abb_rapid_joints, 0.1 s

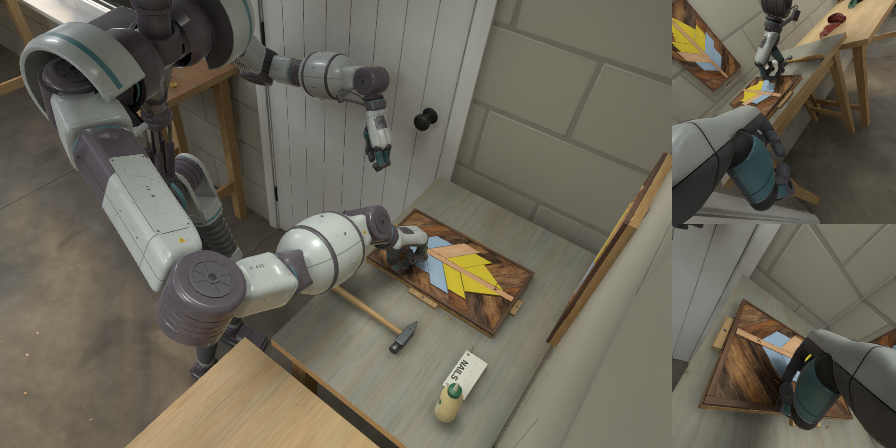R joints 86 31 -106 104 34 -39 42, 642 67 894, 20 -3 -98, 57 82 10, 0, tips 24 49 133, 28 68 135, 9 55 81. L joints -13 43 19 125 68 -74 -32, 414 387 913, 0 0 -100, -72 69 0, 4, tips 24 -41 133, 27 -75 136, 9 -55 93. Torso joints 557. Base. Camera 787 -750 1897, -27 63 -73, 90 43 3
T_ROB_R: MoveAbsJ [85.6,31.3,-105.7,104.1,34.3,-39.5,42.0], vmax, fine, tool0;
T_ROB_R: g_MoveTo 0.0;
T_ROB_R: Set_thumb [24.1,49.1,132.7];
T_ROB_R: Set_index [27.6,67.6,134.6];
T_ROB_R: Set_middle [9.0,55.0,81.4];
T_ROB_L: MoveAbsJ [-12.5,42.8,18.9,125.3,67.6,-73.8,-31.9], vmax, fine, tool0;
T_ROB_L: g_MoveTo 3.6;
T_ROB_L: Set_thumb [23.9,-40.9,133.1];
T_ROB_L: Set_index [26.8,-75.2,135.5];
T_ROB_L: Set_middle [8.6,-54.5,92.7];
Set_torso [557.0];
Set_base [0.0,0.0,0.0];

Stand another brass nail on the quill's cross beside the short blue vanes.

T_ROB_R: MoveAbsJ [86.8,31.1,-106.9,103.7,36.5,-36.8,39.0], vmax, fine, tool0;
T_ROB_R: Set_thumb [24.8,51.9,131.4];
T_ROB_R: Set_index [28.5,65.3,134.0];
T_ROB_R: Set_middle [9.0,55.1,81.3];
T_ROB_L: g_MoveTo 3.7;
T_ROB_L: Set_thumb [24.0,-40.8,133.1];
T_ROB_L: Set_index [26.7,-75.2,135.4];
T_ROB_L: Set_middle [8.6,-54.6,93.2];
Set_base [0.1,-0.1,0.0];
